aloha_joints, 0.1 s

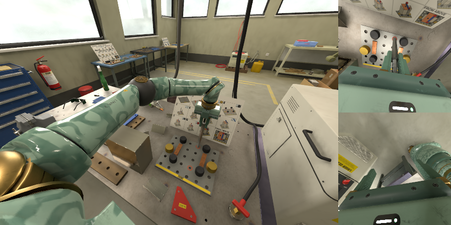R joints 49 120 -53 129 -101 84 -74, 267 -480 251, -1 0 -100, -91 42 1, 110. L joints 100 17 -100 59 -114 99 18, 612 134 200, 0 0 -100, 12 -99 0, 17. Torso joints 308. Base. Head 33 37. Camera 151 47 608, 67 44 -60, 55 -84 0
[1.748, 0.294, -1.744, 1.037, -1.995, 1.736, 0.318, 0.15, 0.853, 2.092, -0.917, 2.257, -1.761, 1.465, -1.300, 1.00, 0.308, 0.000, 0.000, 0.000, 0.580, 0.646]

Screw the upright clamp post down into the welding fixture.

[1.765, 0.292, -1.783, 1.036, -1.950, 1.709, -0.139, 0.09, 0.853, 2.092, -0.916, 2.258, -1.762, 1.466, -1.298, 1.00, 0.308, 0.000, 0.000, 0.000, 0.580, 0.646]
